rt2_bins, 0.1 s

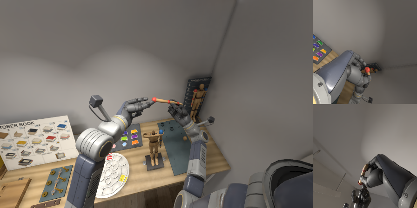R 498 -178 1255, -2 63 78, 100 5 -1, 2, tips 16 34 123, 16 58 125, 7 45 63, -10 43 55, -22 42 51. L 470 -61 1314, 31 -95 -1, -88 -29 37, 23, tips 15 -21 124, 15 -73 126, 7 -43 74, -10 -40 66, -21 -39 60. Base. Camera 114 -18 1634, 71 -16 -69, -21 -98 0

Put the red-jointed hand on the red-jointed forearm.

0 126 129 131 134 130 127 255 128 128 128 128 128 128 128 128 128 128 128 128 128 128 128 128 128 128 128 128 128 195 128 128 128 128 128 128 128 128 128 128 128 128 128 128 128 128 128 128
